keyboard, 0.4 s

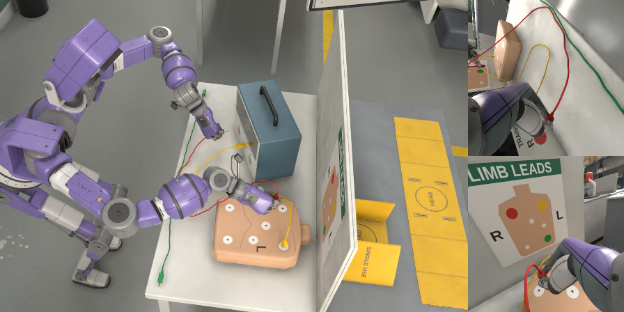R 185 1202 835, 56 69 45, 65 -4 -76, 1, tips 15 35 124, 17 57 125, 6 45 62, -11 43 56. L 3 1294 1201, 50 73 47, -29 -37 88, 0, tips 15 -37 124, 16 -59 125, 7 -45 63, -10 -42 56. Base. Camera 1353, 4 77 64, 100 -5 0

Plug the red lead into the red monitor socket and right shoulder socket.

R> d23 f21 w12 i4 e2 l2 x1 L> d22 f6 w4 i1 e2 j1 x1
